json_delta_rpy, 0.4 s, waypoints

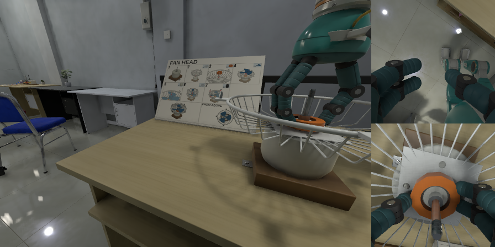R 388 -253 127, 0 0 -100, 22 97 0, 46, tips 0 -31 145, 12 32 147, -12 32 147. L 351 254 294, 0 0 -100, 1 -100 0, 25, tips 0 22 145, 12 -21 146, -12 -21 146. Base. Camera 188 -11 195, 93 -11 -34, -12 -99 0

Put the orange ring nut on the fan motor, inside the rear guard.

{"right": {"position": {"x": 1.0, "y": -0.1, "z": 0.0}, "rotation": {"roll": -0.1, "pitch": 0.0, "yaw": 0.1}, "grip": 0.45, "thumb": {"thumb_x": 0.0, "thumb_y": -5.1, "thumb_z": 0.1}, "index": {"index_x": 0.0, "index_y": 5.2, "index_z": 0.1}, "middle": {"middle_x": 0.0, "middle_y": 5.2, "middle_z": 0.1}}, "left": {"position": {"x": 0.0, "y": -0.2, "z": 0.0}, "thumb": {"thumb_x": 0.0, "thumb_y": -0.7, "thumb_z": 0.6}, "index": {"index_x": 0.0, "index_y": -0.1, "index_z": -0.1}, "middle": {"middle_x": 0.0, "middle_y": -0.1, "middle_z": -0.1}}}
